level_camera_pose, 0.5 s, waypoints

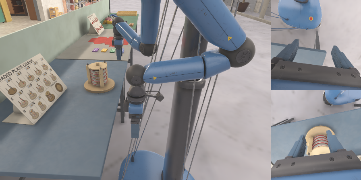R -105 438 1229, 1 100 0, -6 0 -100, 60. L 8 491 563, 0 100 0, -6 0 -100, 94. Base. Camera 681, 1 50 87, 100 -1 0
R474610557501600500494500400060 L502623391500600500494500400094 B500500500

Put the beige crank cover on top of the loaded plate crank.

done
